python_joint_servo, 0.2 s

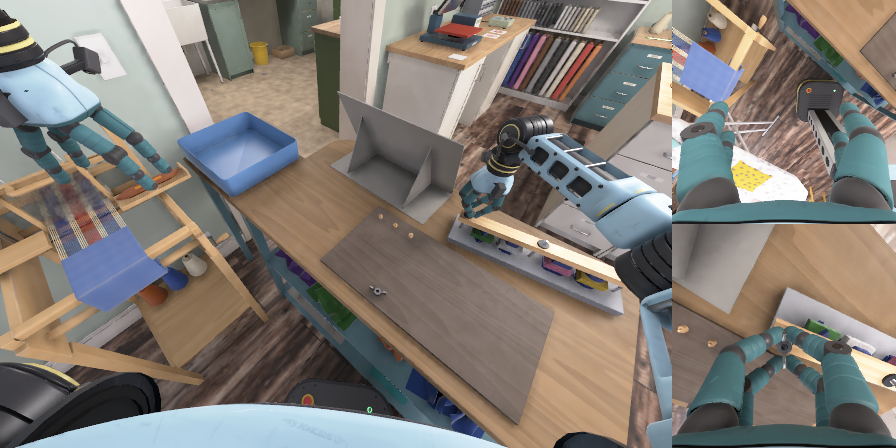R joints 79 40 -78 61 -100 90 -68, 593 -317 107, 0 0 -100, -4 -100 0, 0, tips 18 -6 130, 19 7 131, -19 7 130, -19 -6 130. L joints 154 76 -121 110 115 -114 125, 363 360 363, 0 0 -100, 0 -100 0, 112, tips 19 66 131, 19 -66 131, -19 -66 131, -19 66 131. Torso joints 704. Base. Camera 129 8 578, 62 7 -78, 11 -99 0
right.servo_j([1.371, 0.701, -1.353, 1.057, -1.750, 1.567, -1.193])
right.gripper.move(0.000)
right.move_thumb(0.018, -0.006, 0.130)
right.move_index(0.019, 0.007, 0.131)
right.move_middle(-0.019, 0.007, 0.130)
right.move_ring(-0.019, -0.006, 0.130)
left.servo_j([2.686, 1.325, -2.109, 1.919, 2.005, -1.998, 2.189])
left.gripper.move(0.112)
left.move_thumb(0.019, 0.066, 0.131)
left.move_index(0.019, -0.066, 0.131)
left.move_middle(-0.019, -0.066, 0.131)
left.move_ring(-0.019, 0.066, 0.131)
torso.move(0.704)
base.move(0.000, 0.000, 0.000)

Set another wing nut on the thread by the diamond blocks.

right.servo_j([1.363, 0.701, -1.355, 1.057, -1.752, 1.557, -1.193])
right.move_thumb(0.019, 0.016, 0.117)
right.move_index(0.019, -0.026, 0.106)
right.move_middle(-0.019, -0.026, 0.106)
right.move_ring(-0.019, 0.026, 0.107)
